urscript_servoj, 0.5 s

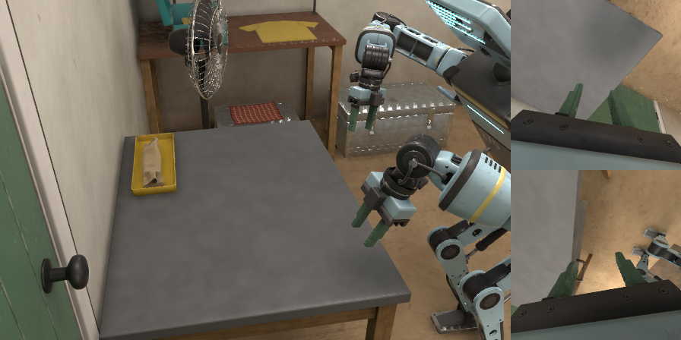R joints 151 58 -102 128 -81 78 -46, 450 -212 865, 17 14 -98, -88 -42 -22, 66. L joints 123 52 -69 94 81 -87 -128, 632 305 891, 37 -12 -92, -17 96 -20, 45. Torso joints 251. Base. Camera 982 1066 1554, -13 -84 -53, -99 17 -2
servoj([2.6383, 1.0071, -1.7880, 2.2398, -1.4115, 1.3562, -0.7979]) # right
rq_move(103) # right
servoj([2.1460, 0.9157, -1.1985, 1.6409, 1.4057, -1.5242, -2.2322]) # left
rq_move(151) # left
set_torso([0.251])
set_base([0.000, 0.000, 0.0000])

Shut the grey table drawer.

halt
